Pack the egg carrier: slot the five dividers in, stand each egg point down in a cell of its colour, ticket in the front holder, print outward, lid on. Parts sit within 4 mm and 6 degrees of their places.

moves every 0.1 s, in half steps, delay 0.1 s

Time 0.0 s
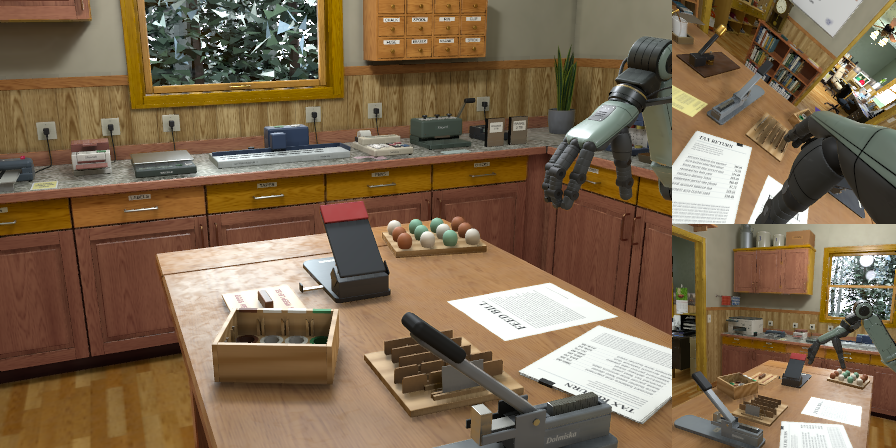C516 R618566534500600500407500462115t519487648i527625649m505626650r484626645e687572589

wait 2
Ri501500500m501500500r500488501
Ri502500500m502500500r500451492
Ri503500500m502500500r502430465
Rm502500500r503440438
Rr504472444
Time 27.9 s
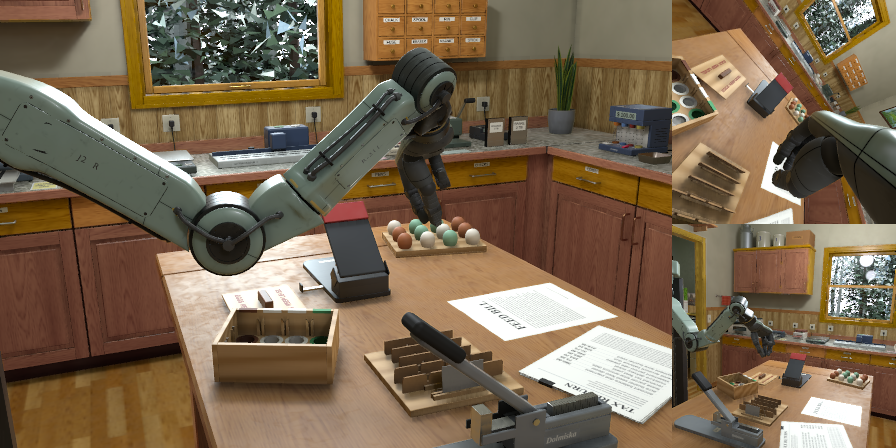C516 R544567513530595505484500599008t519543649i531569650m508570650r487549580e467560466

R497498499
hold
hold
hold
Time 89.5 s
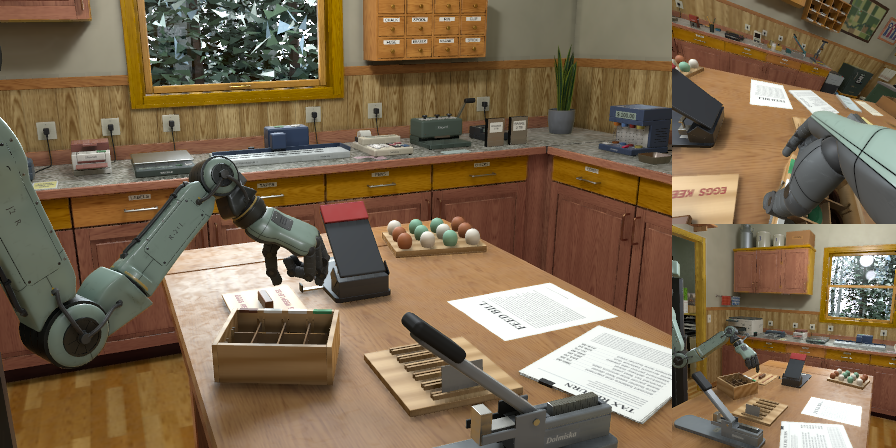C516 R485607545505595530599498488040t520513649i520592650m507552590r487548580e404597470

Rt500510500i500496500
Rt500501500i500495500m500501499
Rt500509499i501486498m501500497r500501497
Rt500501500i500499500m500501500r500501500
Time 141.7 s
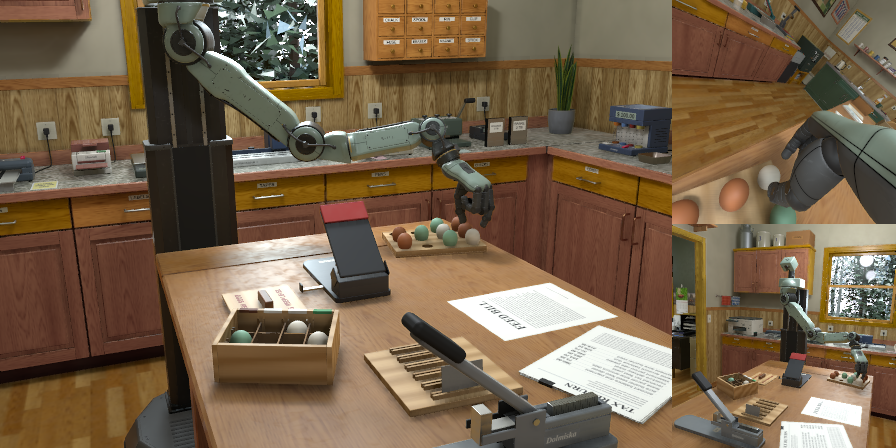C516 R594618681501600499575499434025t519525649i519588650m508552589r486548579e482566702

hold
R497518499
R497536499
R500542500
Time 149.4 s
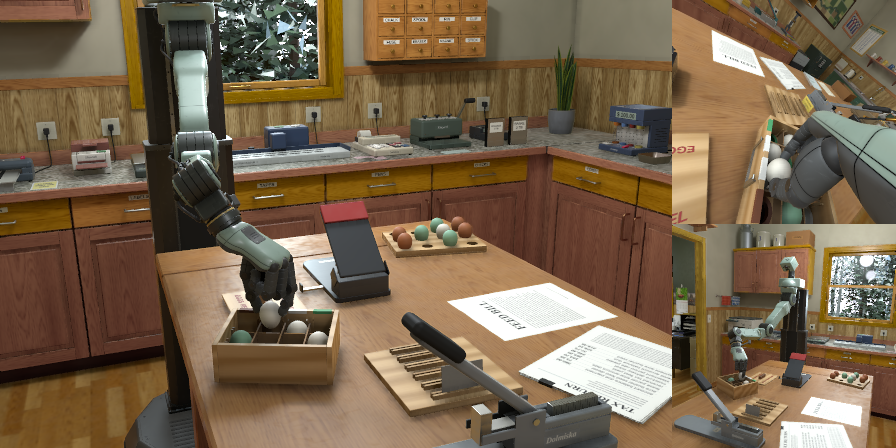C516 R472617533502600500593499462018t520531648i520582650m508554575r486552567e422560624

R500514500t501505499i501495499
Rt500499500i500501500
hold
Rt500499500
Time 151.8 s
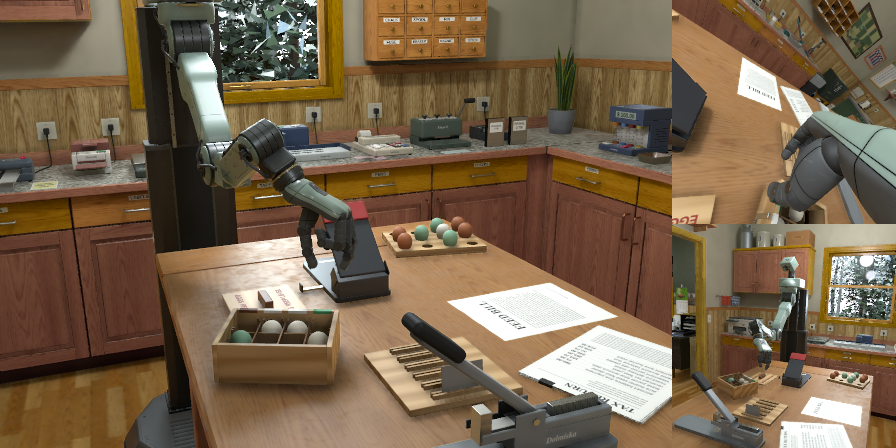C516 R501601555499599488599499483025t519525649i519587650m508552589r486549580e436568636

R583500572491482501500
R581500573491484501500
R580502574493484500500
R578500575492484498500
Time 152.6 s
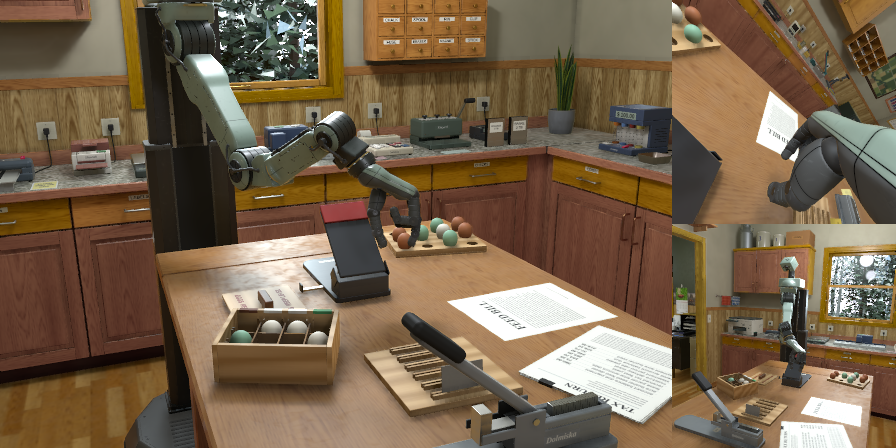C516 R537601587503597475600499509025t519525649i519587650m508552589r486549580e451575653

R565502588492482498500
R562502591493484497500
R558500591493484497500
R554500594492484496500
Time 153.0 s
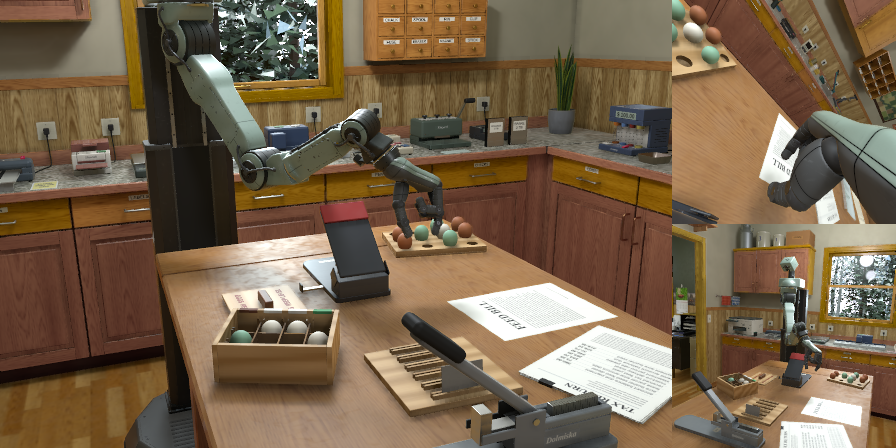C516 R552601606508595469598499521025t519525649i519587650m508552589r486549580e456577663

R551500596492484496500
R548500595492484498500
R545500598492482498500
R542502600492482496500
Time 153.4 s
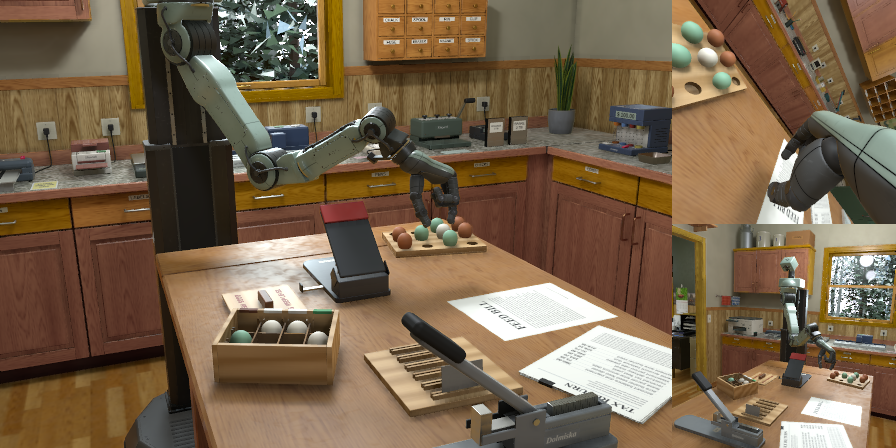C516 R563601627514592464594499533025t519525649i519587650m508552589r486549580e460579672

R538500602494484495500
R536500602494484495500
R534500603492484496500
R531500605492484496500
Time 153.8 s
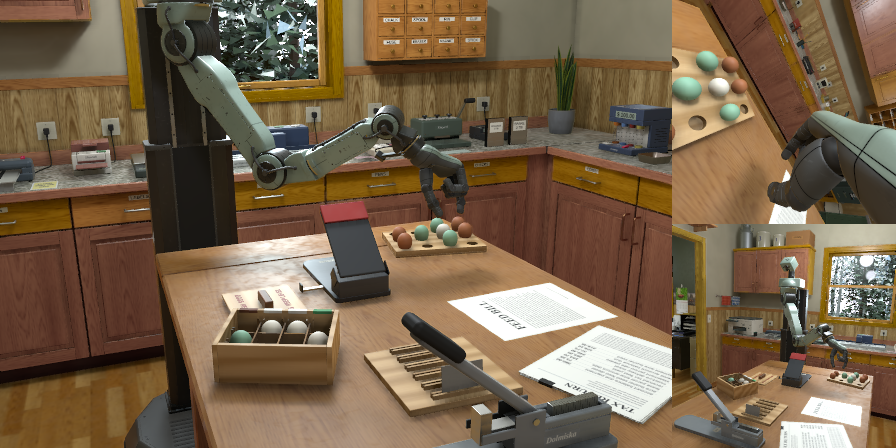C516 R573601649521590461589498545025t519525649i519587650m508552589r486549580e461581682

R528500604494482495500
R525502604494482495500
R524502605494484495500
R522506606494484495500
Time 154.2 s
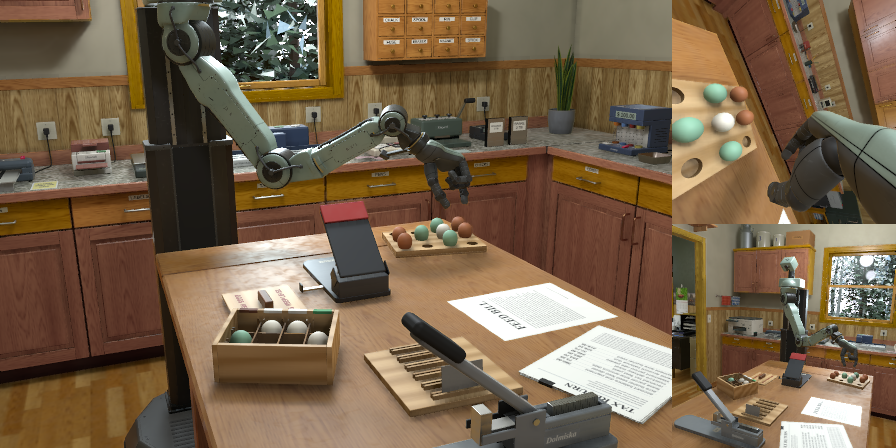C516 R580601675530586459582499557025t519525649i519587650m508552589r486549580e462582694

R522510606494482495500
R521520605494482495500
R518528601494484495500
R514542592495484493500
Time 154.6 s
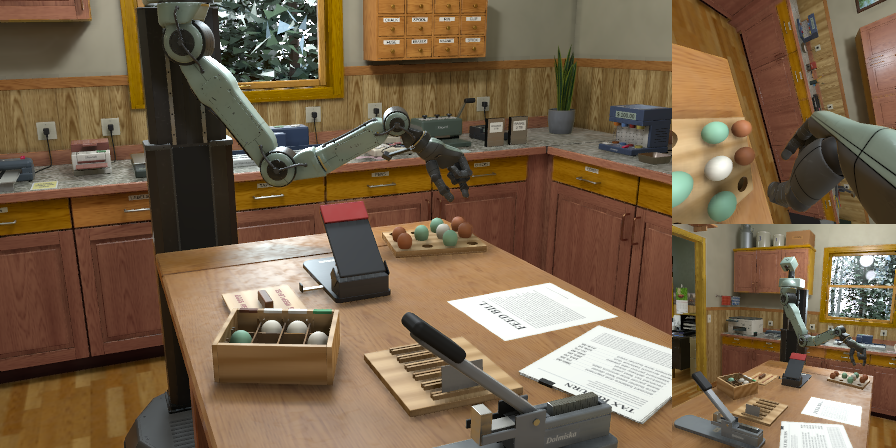C516 R585603696538583459575499566025t519525649i519587650m508552589r486549580e462583701

R513556579495484493500
R508560550497486495500
R503550522497490495500
R500530507
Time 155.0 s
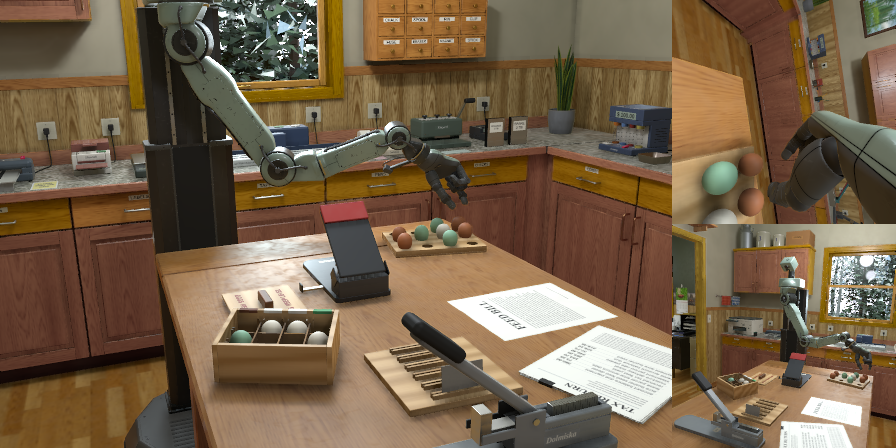C516 R588615713546579460566499575025t519525649i519587650m508552589r486549580e460584707

hold
hold
hold
hold
hold
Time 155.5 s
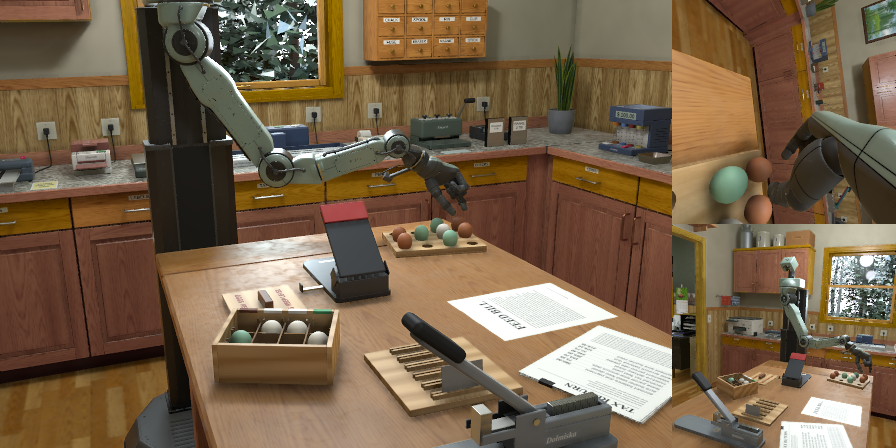C516 R588618714547579460566499576025t519525649i519587650m508552589r486549580e459585707

R501498497
hold
hold
hold
R497520499
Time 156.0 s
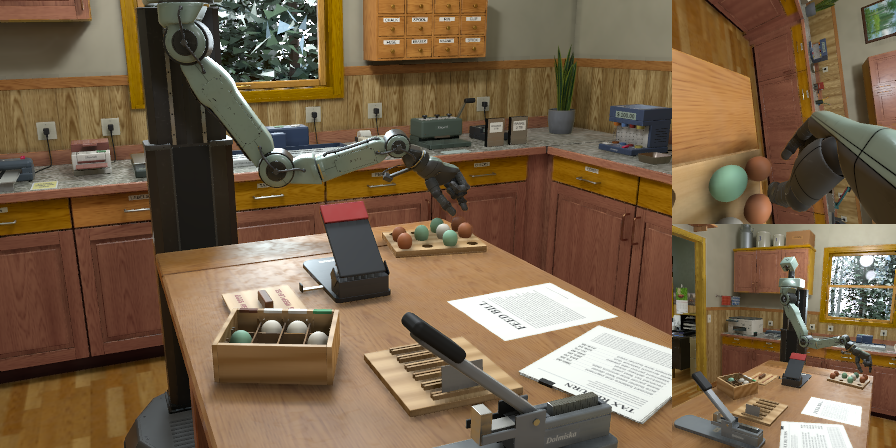C516 R588618713547579460566499576025t519525649i519587650m508552589r486549580e460585706

R497538499
R497544499
R500536500502498499500
R500520500
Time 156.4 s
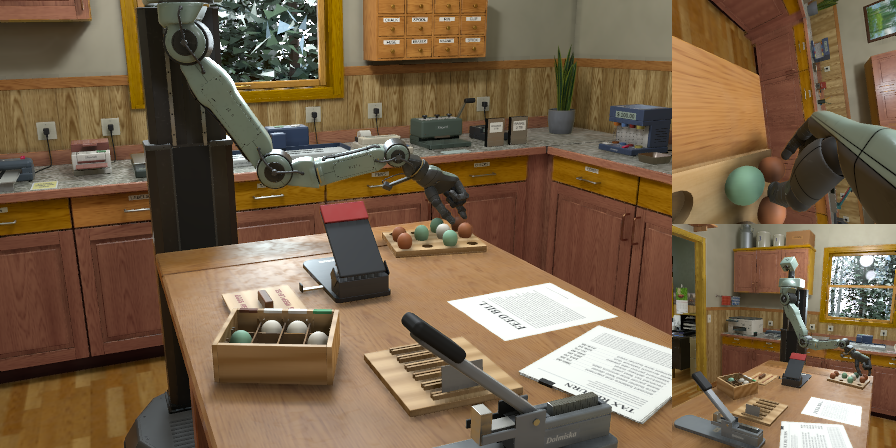C516 R588625713547579461565499576025t519525649i519587650m508552589r486549580e458585706

R499504498
hold
Rt500502500i500496500
Rt500505500i501493500
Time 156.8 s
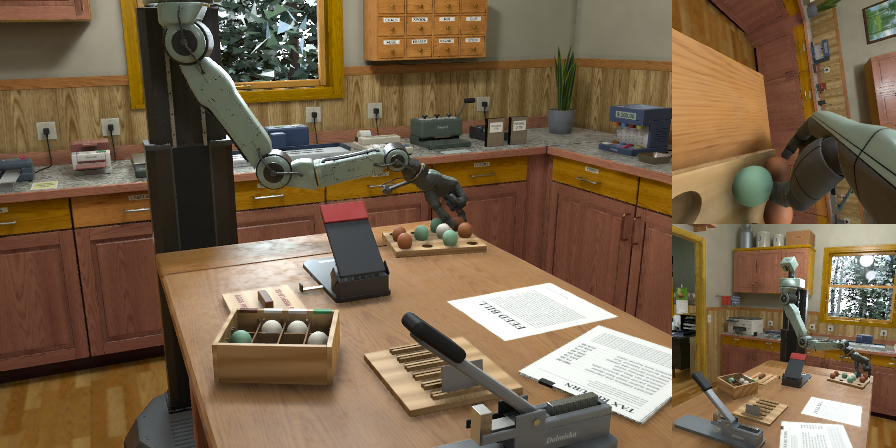C516 R588627713548579461565498576025t519525649i519587650m508552589r486549580e458586706

hold
Rt500504500i501493500
R500500500t500500499i500496499
Rt500507498i501490497m500500499r500500498
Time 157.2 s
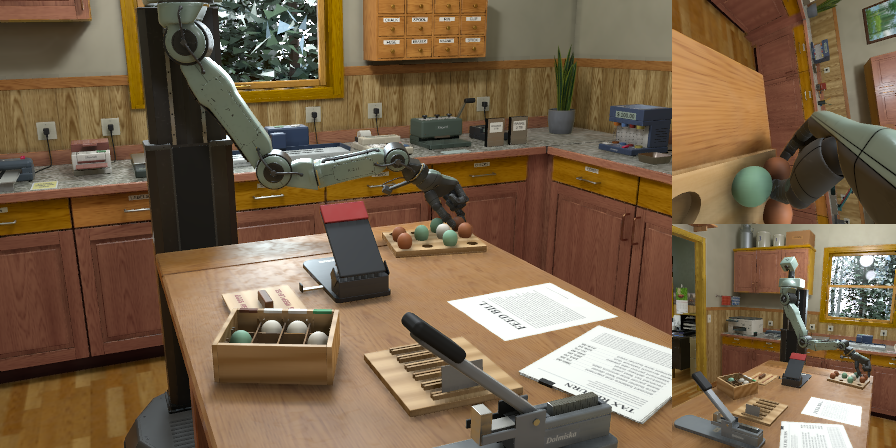C516 R588627713548579461565498576019t520529649i520582651m508552589r486549580e458586706

Rt501515497i502484496m500500496r500500496
Rt502520496i503481495
Ri503481495m500500496r500500496
Ri503480494m500500496r500500497
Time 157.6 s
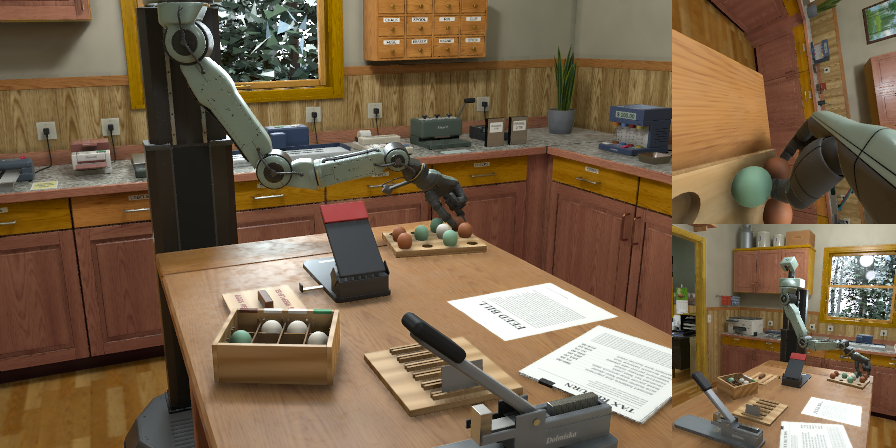C516 R588627713548579461565498576017t520530648i520580650m508552586r486549576e458586706

Rm500500496r500500497
Rm500500496r500501497
hold
R500496500m500500496r500501497
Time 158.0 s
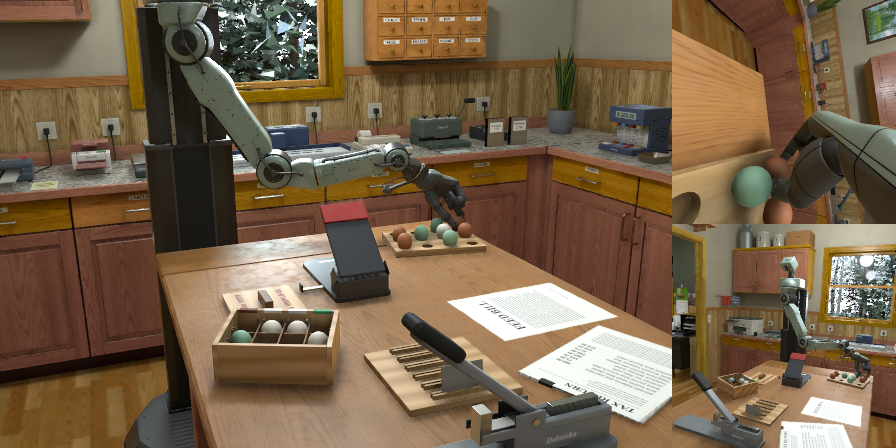C516 R588627713548579461565498576017t520530648i520580650m508553581r486549572e458586706

R500470500
R500440500m500501497r500501497
R500424500
R499422498500502500500
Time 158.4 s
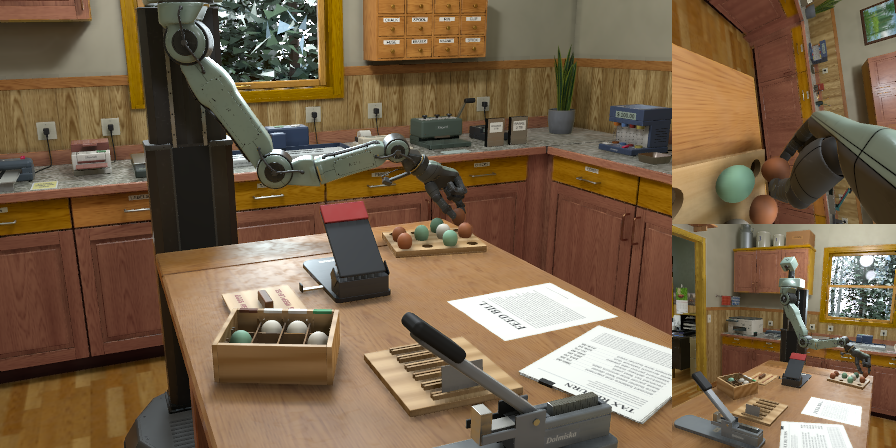C516 R588618713548579461565498576017t520530649i520580650m508553577r486550569e459585706

R497410485498508501500
R491400470498514501500
R482406442500518500500
R473424414500518500500
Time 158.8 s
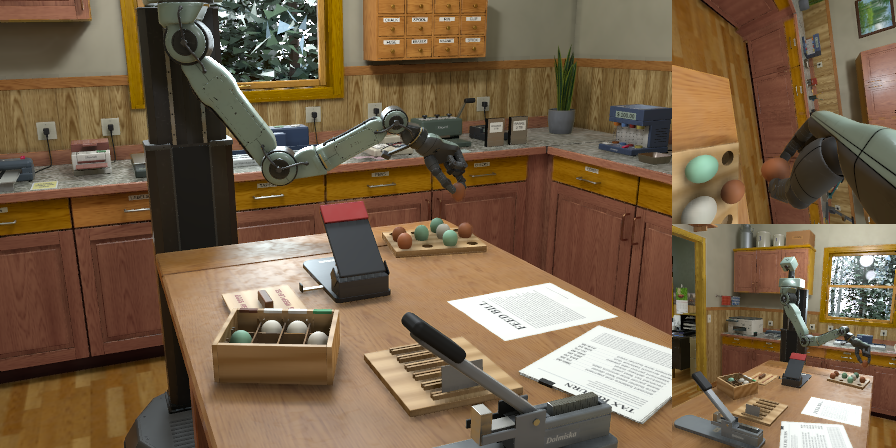C516 R586598709545579458570498572018t520530649i520580650m508554577r486551568e462583706

R468446393500518500500
R465466386501518502500
R463482382499520503500
R462492381498520501500
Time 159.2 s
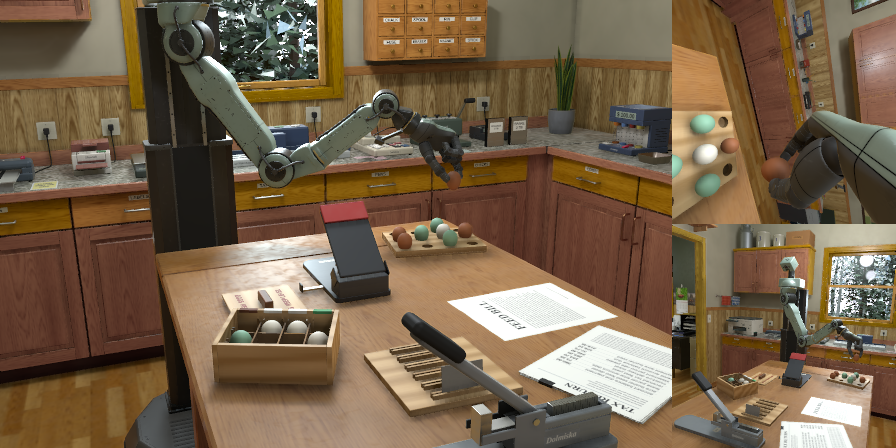C516 R579588686539579453579498562018t520530649i520580650m508554577r486551568e462583699

R459498380498518501500
R459500380498518501500
R457500381500518500500
R457500384500518500500
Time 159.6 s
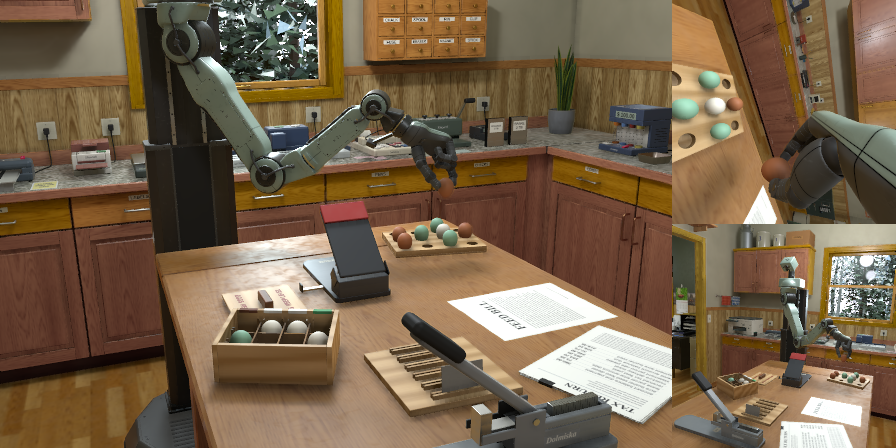C516 R570587659532579448586498550018t520530649i520580650m508554577r486551568e458585691

R455500385498518501500
R455500385498520501500
R454500386498520501500
R451498386498518501500
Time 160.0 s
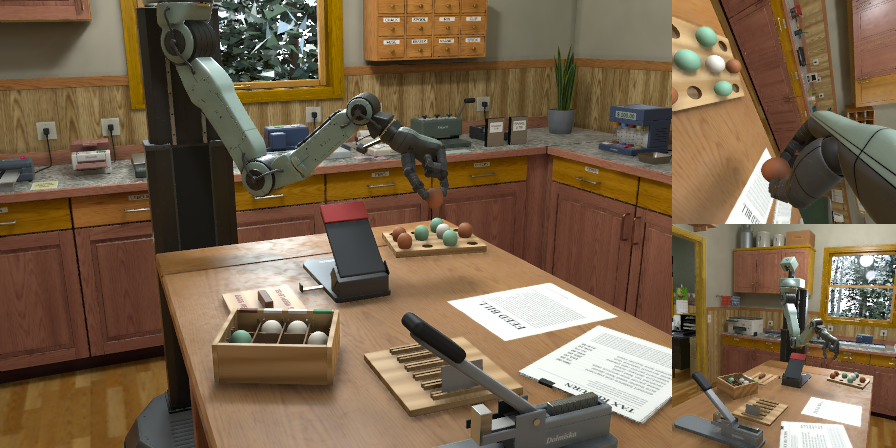C516 R559587634524579444593498538018t520530649i520580650m508554577r486551568e454586682

R448498388500518500500
R446500389499518498500
R446500389497518499500
R444500390498518501500
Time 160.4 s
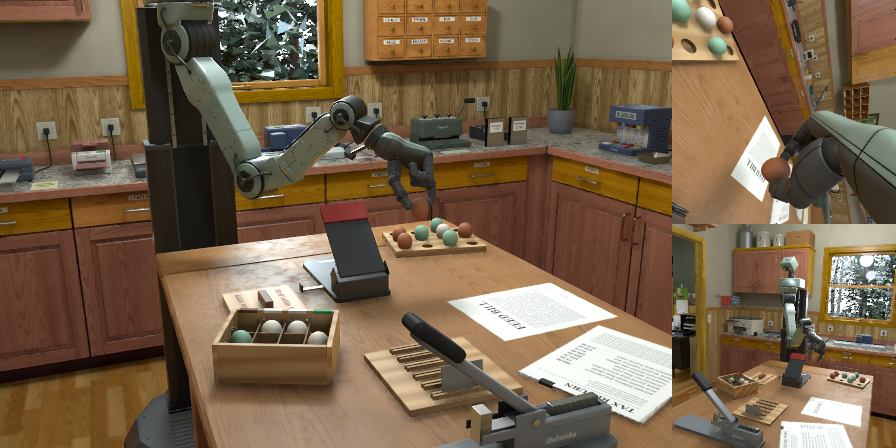C516 R548587608517579441597498525018t520530649i520580650m508554577r486551568e450585673

R443500391500518500500
R441500393500518500500
R438500392498518501500
R437500393498518501500
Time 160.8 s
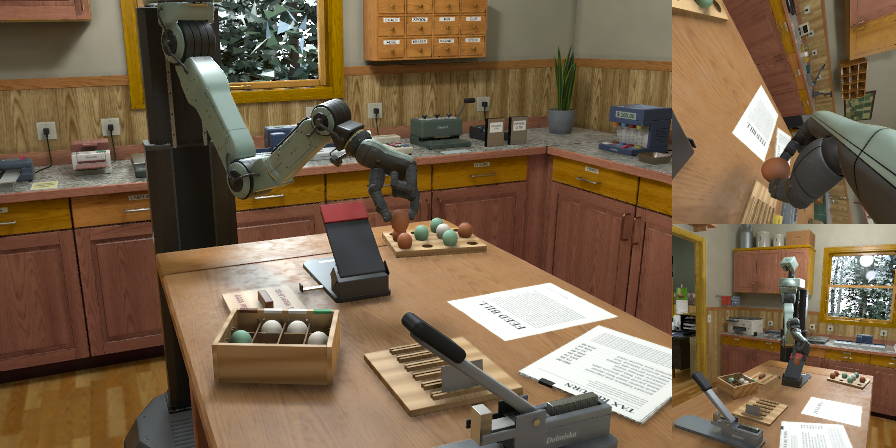C516 R534587584509579440599498512018t520530649i520580650m508554577r486551568e447583664

R436498396498518501500
R434498397498518501500
R433500395500518500500
R432500397500518500500
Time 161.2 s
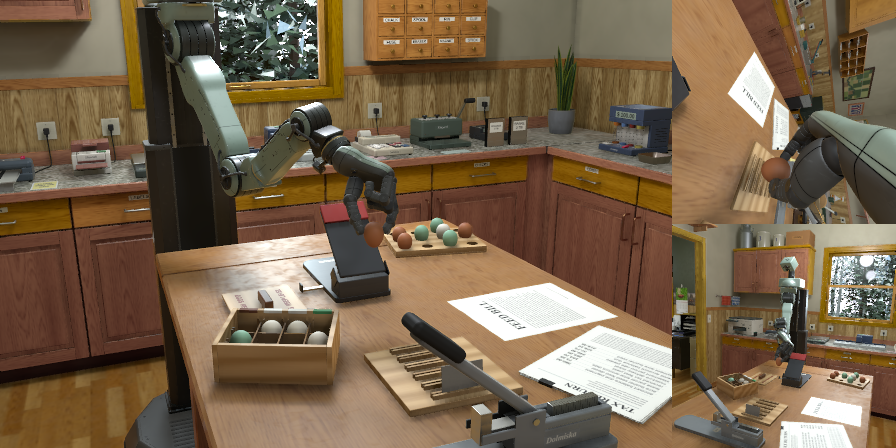C516 R520587561500579439600499498018t520530649i520580650m508554577r486551568e444579654

R431498399497518499500
R429500400497518499500
R429504400500518500500
R429510400500518500500
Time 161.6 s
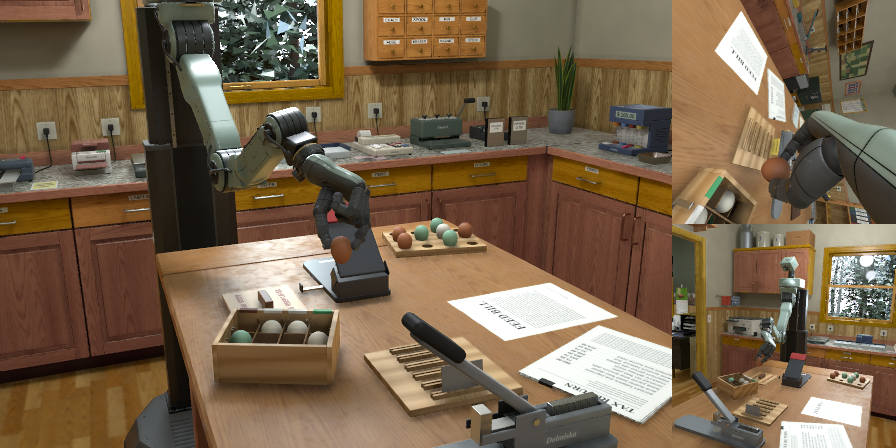C516 R504588538492579439599498485018t520530649i520580650m508554577r486551568e440574644

R431520402498518501500
R433534405498518501500
R442554419497516499500
R454570437497516499500
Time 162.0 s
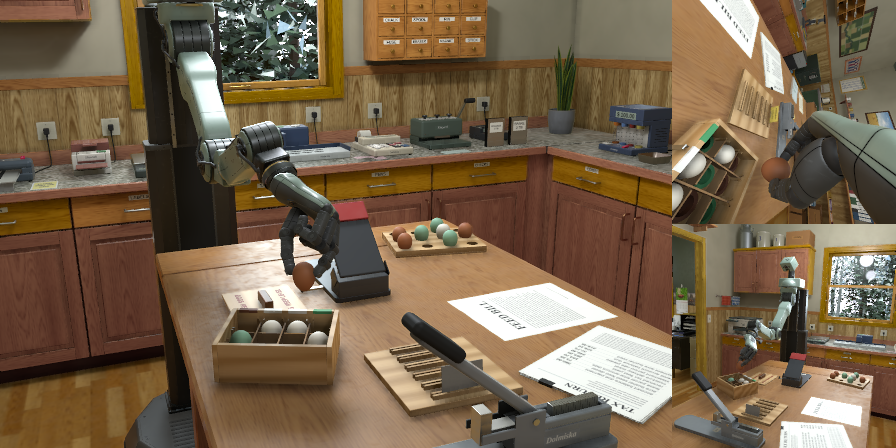C516 R488593517483579441596499471018t520530649i520580650m508554577r486551568e436566633

R472568463498512501500
R491552487498508501500
R500528500
R504510502
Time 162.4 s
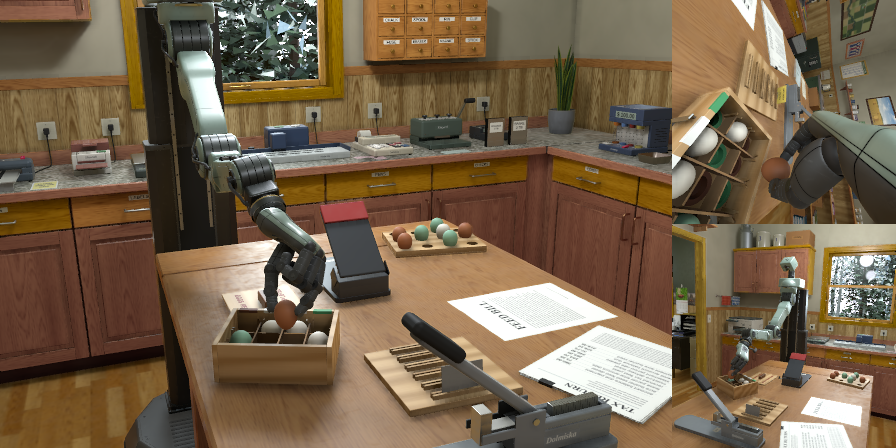C516 R483607510478579443593499464018t520530649i520580650m508554577r486551568e434562630

hold
hold
R499526503499500498500
R501550504
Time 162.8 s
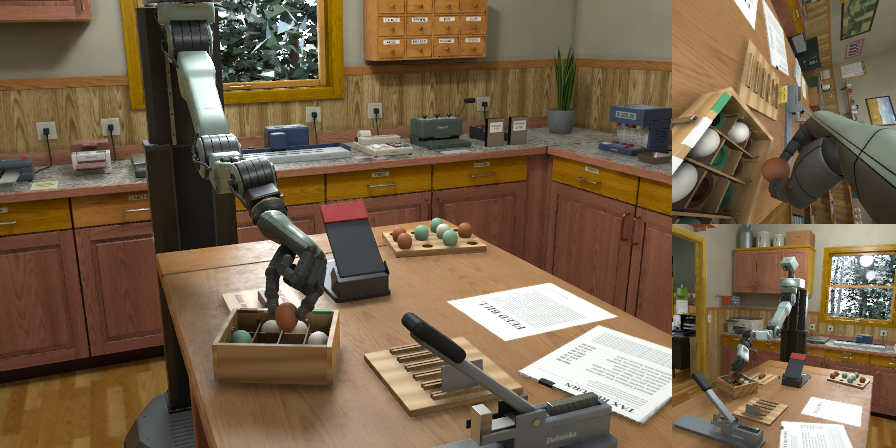C516 R483607510479579442593499464018t520530649i520580650m508554577r486551568e434563630

R499560503
R500554500
R498544501t501519495i503481495m500501499r500501499
R498530501t500515496i502486496m500500499
